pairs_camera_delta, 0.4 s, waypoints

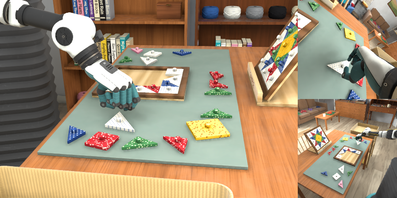R -75 31 870, 3 92 39, 94 11 -32, 11, tips 18 29 106, 17 65 108, 6 43 74, -10 41 66, -21 39 59. Base. Camera 414, -3 -92 -39

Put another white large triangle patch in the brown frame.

position x=+2 y=+31 z=+12 grip=+1 thumb thumb_x=+0 thumb_y=+0 thumb_z=+0 index index_x=+0 index_y=+0 index_z=+0 middle middle_x=+0 middle_y=+0 middle_z=-1 ring ring_x=+0 ring_y=+0 ring_z=+0 little little_x=+0 little_y=+0 little_z=+0 | base forward=+0 left=+0 turn_left=+0.0
